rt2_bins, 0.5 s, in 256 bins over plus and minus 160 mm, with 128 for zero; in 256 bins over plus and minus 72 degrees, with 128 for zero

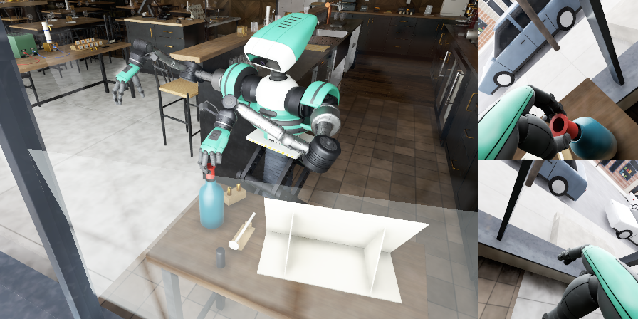R 461 -458 336, 0 0 -100, 100 0 0, 96, tips 15 -12 123, 24 105 124, 6 106 125, -10 40 66, -21 39 60. L 514 65 240, 1 0 -100, -99 -17 -1, 22, tips 16 -27 124, 24 -64 126, 6 -64 125, -10 -42 56, -22 -41 51. Base. Camera 1124 704 802, -66 -55 -52, -65 76 2

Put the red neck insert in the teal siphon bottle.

0 128 128 128 128 128 128 0 128 128 128 128 128 128 128 128 128 128 128 128 128 128 128 126 128 123 130 117 128 236 128 128 128 128 128 128 128 128 128 128 128 128 128 128 128 128 128 128
